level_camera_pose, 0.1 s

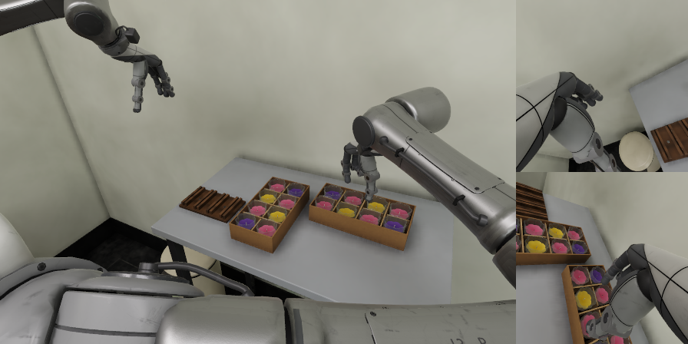R 197 395 567, 1 100 1, -29 0 96, 41, tips 12 11 134, 16 89 136, 7 47 79, -11 43 70. L -274 225 751, 0 100 0, -33 0 -94, 104, tips 9 10 133, 25 -112 135, 6 -113 135, -11 -113 131. Base. Camera 1339, -3 52 85, 100 6 0
R549599392501600501471500596041t500500500i500500500m500500500r500500500 L431556438500600500467500406104t500500500i500500500m500500500r500500500 B500500500

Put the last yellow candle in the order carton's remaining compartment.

R551592383500600500471500596040t500501500r500500501
